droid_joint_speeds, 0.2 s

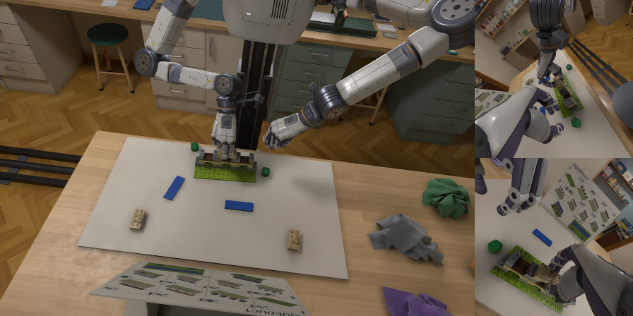R joints 16 29 -59 121 -4 -84 60, 407 -71 102, 1 -2 -100, 100 7 1, 26, tips 14 24 124, 23 65 125, 6 65 125, -10 43 56, -20 38 54. L joints 103 37 -141 116 95 -11 -19, 409 90 171, 0 0 -100, -13 99 0, 25, tips 15 -27 124, 24 -67 126, 6 -66 125, -10 -40 66, -21 -39 60. Torso joints 855. Base. Camera 1040 -44 851, -63 1 -78, -9 99 9

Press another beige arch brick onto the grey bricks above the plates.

[0.01, 0.00, 0.01, 0.02, 0.01, -0.02, -0.01, 0.88, -0.011, -0.111, 0.041, 0.007, 0.045, 0.015, 0.000, 0.051, 0.018, 0.000, 0.000, 0.000, 0.000, 0.000, 0.000, 0.00, 0.00, 0.00, 0.00, -0.01, 0.00, 0.01, 0.74, 0.000, 0.000, 0.000, 0.000, 0.000, 0.000, 0.000, 0.000, 0.000, 0.000, 0.000, 0.000, 0.000, 0.000, 0.000, 0.001, 0.000, 0.000, 0.00]
